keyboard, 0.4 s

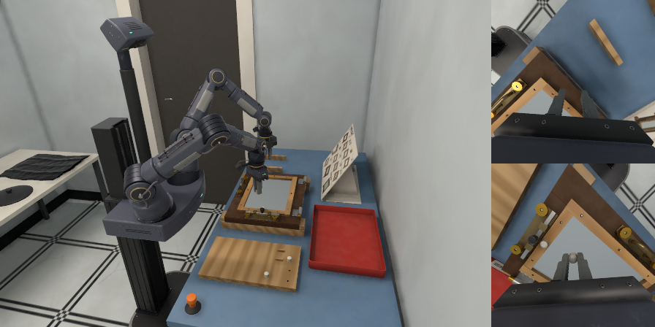R 14 762 1244, 0 100 0, -52 0 85, 16. L 72 754 1553, 1 100 0, 87 -1 50, 31. Base. Camera 907, -2 45 89, 100 5 0

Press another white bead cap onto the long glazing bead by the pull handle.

R> a36 f6 w83 x9
